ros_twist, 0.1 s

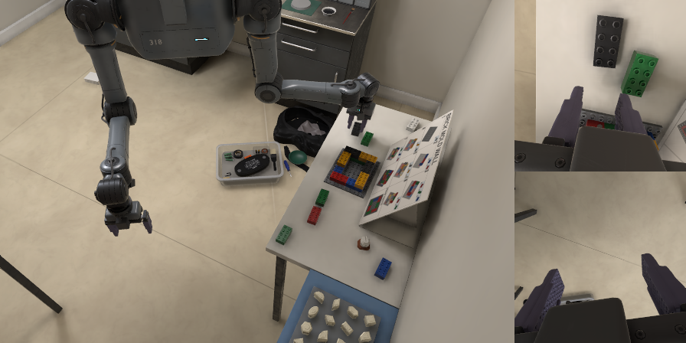R 469 -206 119, 0 0 -100, 0 -100 0, 94. L 53 621 78, 0 0 -100, 51 86 0, 40. Base. Camera 1117 143 1193, -62 5 -79, 9 100 -1

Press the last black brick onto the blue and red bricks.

right_twist: {linear: {x: 0.000, y: 0.000, z: 0.000}, angular: {x: 0.00, y: 0.00, z: 0.00}}
right_gripper: {position: 0.094}
left_twist: {linear: {x: -0.133, y: 0.068, z: -0.018}, angular: {x: 0.00, y: 0.00, z: 0.00}}
left_gripper: {position: 0.040}
cmd_vel: {linear: {x: 0.000, y: 0.000}, angular: {z: 0.00}}
